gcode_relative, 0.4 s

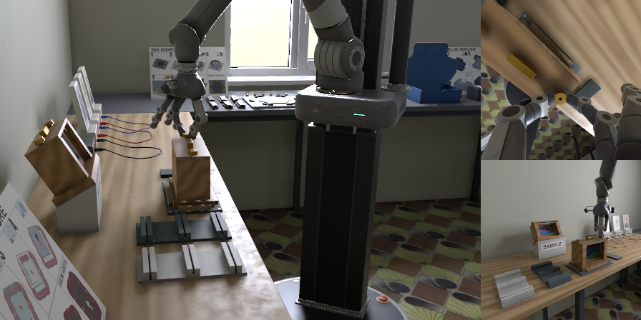R 263 -397 180, 0 -2 -100, -29 -96 2, 19, tips 0 -23 176, 30 112 167, 0 20 177, -30 112 167. Base. Camera 1735 382 596, -88 -36 -29, -39 92 2

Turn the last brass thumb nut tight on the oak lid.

G91 G1 X-1.2 Y0.5 Z-0.1 A0.2 B0.0 C-45.9 S4.3
M100 (index) 0.0 -10.1 5.9
M100 (ring) 0.0 -10.1 5.9
